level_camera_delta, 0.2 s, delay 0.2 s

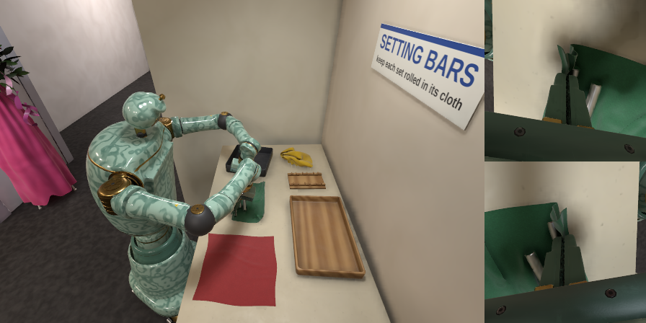R -73 744 734, -33 94 3, -94 -33 6, 2. L -64 747 897, -34 94 1, 94 34 -5, 2. Base. Camera 786, -3 57 82, 100 5 0

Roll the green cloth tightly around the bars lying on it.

R513502499500500510501 L511500500501500510501 B500500500
